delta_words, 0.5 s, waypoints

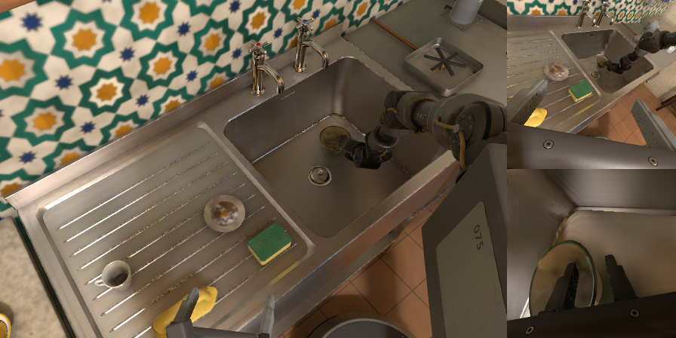R 353 1193 926, -10 59 80, 87 44 -21, 36. L -35 622 174, 20 46 86, 98 -16 -14, 110. Camera 1851, 0 83 56, 100 0 0

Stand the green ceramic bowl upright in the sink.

R up 14 near 7 open 14 L right 0
